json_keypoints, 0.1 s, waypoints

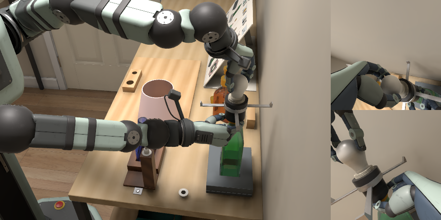R 662 243 987, 25 95 -21, 97 -25 -1, 16, tips 13 20 104, 13 58 105, 6 38 52, -9 37 46. L 663 248 1094, 1 0 -100, -30 -96 0, 39, tips 14 -13 104, 20 -64 105, 5 -64 105, -8 -34 54. Base. Camera 829 -372 1545, -38 67 -64, 89 46 -5
{"right": {"points": [632.7, 129.3, 1011.5, 645.2, 247.4, 986.9, 679.6, 238.4, 986.6], "thumb": [13.0, 19.9, 104.2], "index": [13.0, 57.9, 105.3], "middle": [5.6, 38.3, 51.7], "ring": [-9.2, 36.6, 45.6]}, "left": {"points": [661.8, 248.4, 1214.3, 654.0, 220.1, 1094.3, 671.3, 276.0, 1094.3], "thumb": [13.5, -13.1, 104.4], "index": [20.0, -64.4, 105.3], "middle": [4.9, -64.1, 105.1], "ring": [-8.2, -33.5, 54.2]}, "base": [0.0, 0.0, 0.000]}

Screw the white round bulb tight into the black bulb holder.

{"right": {"points": [631.3, 129.6, 1011.8, 651.3, 245.8, 987.5, 671.0, 240.6, 987.4], "thumb": [15.5, 40.7, 97.9], "index": [15.0, 38.0, 98.3], "middle": [5.5, 38.3, 51.8], "ring": [-9.2, 36.6, 46.8]}, "left": {"points": [661.6, 248.6, 1214.2, 648.8, 230.8, 1094.2, 675.4, 265.2, 1094.2], "thumb": [14.9, -37.9, 97.7], "index": [19.2, -52.7, 102.5], "middle": [5.0, -54.2, 101.6], "ring": [-8.2, -33.5, 52.0]}, "base": [0.1, -0.1, 0.000]}
